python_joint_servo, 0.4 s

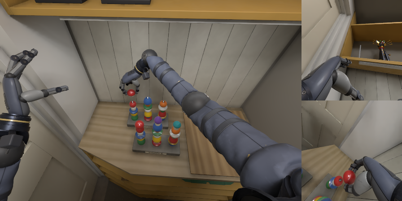R joints 64 4 -34 40 65 -78 -61, 679 -49 270, 0 0 -100, 21 98 0, 40, tips 16 17 125, 24 73 126, 7 72 125, -10 43 56, -22 41 51. L joints 4 34 -4 132 -11 -10 89, 517 183 554, 72 -69 -3, -41 -39 -82, 96, tips 15 12 123, 21 -106 124, 4 -106 125, -13 -107 122, -28 -104 102. Torso joints 896. Camera 127 -20 787, 66 -17 -73, -25 -97 0
right.servo_j([1.112, 0.074, -0.598, 0.690, 1.127, -1.367, -1.073])
right.gripper.move(0.040)
right.move_thumb(0.016, 0.017, 0.125)
right.move_index(0.024, 0.073, 0.126)
right.move_middle(0.007, 0.072, 0.125)
right.move_ring(-0.010, 0.043, 0.056)
right.move_little(-0.022, 0.041, 0.051)
left.servo_j([0.063, 0.590, -0.077, 2.297, -0.194, -0.180, 1.547])
left.gripper.move(0.096)
left.move_thumb(0.015, 0.012, 0.123)
left.move_index(0.021, -0.106, 0.124)
left.move_middle(0.004, -0.106, 0.125)
left.move_ring(-0.013, -0.107, 0.122)
left.move_little(-0.028, -0.104, 0.102)
torso.move(0.896)

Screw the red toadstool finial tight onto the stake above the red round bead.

right.servo_j([1.073, 0.069, -0.601, 0.679, 1.117, -1.323, -1.105])
right.gripper.move(0.026)
right.move_thumb(0.017, 0.029, 0.123)
right.move_index(0.023, 0.067, 0.125)
right.move_middle(0.006, 0.067, 0.124)
right.move_ring(-0.010, 0.042, 0.056)
right.move_little(-0.022, 0.042, 0.051)
